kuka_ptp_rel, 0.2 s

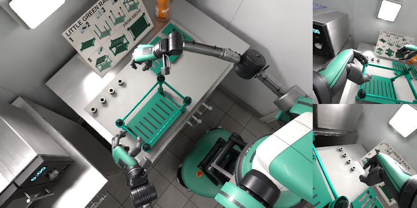R joints 96 12 -60 58 68 -66 11, 687 26 223, 9 17 -98, 84 52 16, 10, tips 15 29 124, 16 66 125, 6 43 74, -10 40 66, -21 39 59. L joints 52 89 -19 121 89 -56 76, 507 270 289, 29 -68 -67, -92 -40 0, 42, tips 15 -18 124, 24 -75 125, 7 -76 125, -10 -40 66, -21 -39 60. Torso joints 228. Base. Camera 382 273 1069, 17 -20 -97, -76 -65 0

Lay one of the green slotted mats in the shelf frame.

R: PTP_REL {A1 -1.83, A2 3.04, A3 -1.77, A4 1.51, A5 2.62, A6 3.30, A7 -9.58}
R: GRIP(10.0)
R: SET_thumb({thumb_x -0.6, thumb_y -1.1, thumb_z 1.6})
R: SET_index({index_x -0.7, index_y 0.1, index_z 0.8})
R: SET_ring({ring_x -1.0, ring_y -0.1, ring_z 0.3})
L: PTP_REL {A1 0.23, A2 -0.48, A3 0.12, A4 -0.15, A5 -0.39, A6 -0.41, A7 0.32}
L: GRIP(42.2)
